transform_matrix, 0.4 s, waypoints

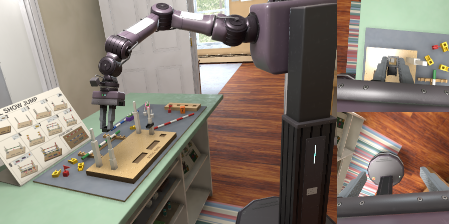R 420 -136 1099, 0 0 -100, 0 -100 0, 110. L -128 768 1021, -34 22 -91, 55 83 0, 22. Base. Camera -1061 644 1379, 93 -10 -34, -15 -98 -11
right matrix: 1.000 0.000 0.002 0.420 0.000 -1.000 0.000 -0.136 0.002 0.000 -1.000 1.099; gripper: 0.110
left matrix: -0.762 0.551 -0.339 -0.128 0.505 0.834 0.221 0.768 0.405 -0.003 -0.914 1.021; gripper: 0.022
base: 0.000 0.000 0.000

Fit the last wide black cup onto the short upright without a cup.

right matrix: 1.000 0.000 0.002 0.420 0.000 -1.000 0.001 -0.136 0.002 -0.001 -1.000 1.099
left matrix: -0.762 0.551 -0.340 -0.127 0.505 0.834 0.221 0.768 0.405 -0.003 -0.914 0.960; gripper: 0.013
